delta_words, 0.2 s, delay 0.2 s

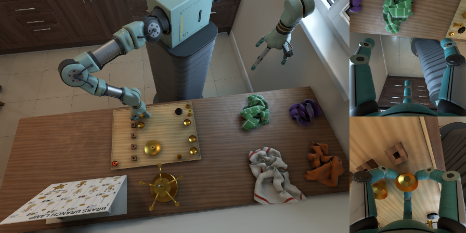R -233 985 433, 0 100 0, 77 0 64, 40, tips 0 -31 133, 23 13 133, -23 13 133. L 401 614 553, 0 100 0, -75 0 -66, 142, tips 0 82 147, 71 -41 147, -71 -41 147. Base. Camera 1010, -2 92 39, 100 2 0

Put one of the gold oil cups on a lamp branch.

R right 0 close 18t500503499i493497498m506497498 L right 0 tipaway 0
